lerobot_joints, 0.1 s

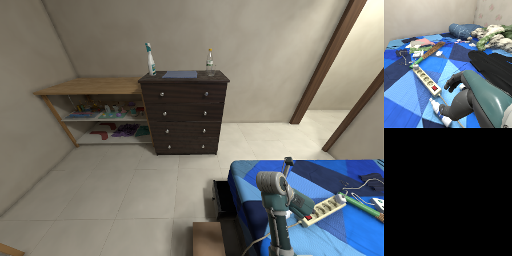R joints -3 15 28 125 -38 -116 112, 290 -505 229, 32 -49 -81, -85 -53 -1, 37, tips 15 21 125, 23 73 126, 6 73 126, -10 41 66, -21 39 60. Torso joints 488. Base. Head -15 34. Camera 136 -26 768, 80 -21 -56, -26 -97 0
{"j1.pos": -3.4, "j2.pos": 14.6, "j3.pos": 28.1, "j4.pos": 125.2, "j5.pos": -38.5, "j6.pos": -115.7, "j7.pos": 111.9, "grip.pos": 38, "thumb_x.pos": 15.4, "thumb_y.pos": 20.9, "thumb_z.pos": 124.5, "index_x.pos": 23.4, "index_y.pos": 72.6, "index_z.pos": 125.6, "middle_x.pos": 6.2, "middle_y.pos": 72.9, "middle_z.pos": 125.6, "ring_x.pos": -9.7, "ring_y.pos": 40.7, "ring_z.pos": 66.3, "little_x.pos": -21.4, "little_y.pos": 38.7, "little_z.pos": 59.8, "t1.pos": 487.5, "forward.pos": 0.0, "left.pos": 0.0, "turn_left.pos": 0.0, "pan.pos": -15.0, "tilt.pos": 34.0}

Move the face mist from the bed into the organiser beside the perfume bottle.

{"j1.pos": 2.1, "j2.pos": 11.8, "j3.pos": 31.3, "j4.pos": 119.1, "j5.pos": -41.4, "j6.pos": -115.7, "j7.pos": 107.5, "grip.pos": 60, "thumb_x.pos": 15.4, "thumb_y.pos": 9.7, "thumb_z.pos": 124.5, "index_x.pos": 23.4, "index_y.pos": 84.0, "index_z.pos": 125.7, "middle_x.pos": 6.2, "middle_y.pos": 83.8, "middle_z.pos": 125.7, "ring_x.pos": -9.8, "ring_y.pos": 40.7, "ring_z.pos": 66.4, "little_x.pos": -21.2, "little_y.pos": 38.6, "little_z.pos": 59.9, "t1.pos": 487.5, "forward.pos": 0.0, "left.pos": 0.0, "turn_left.pos": 0.0, "pan.pos": -15.0, "tilt.pos": 34.0}
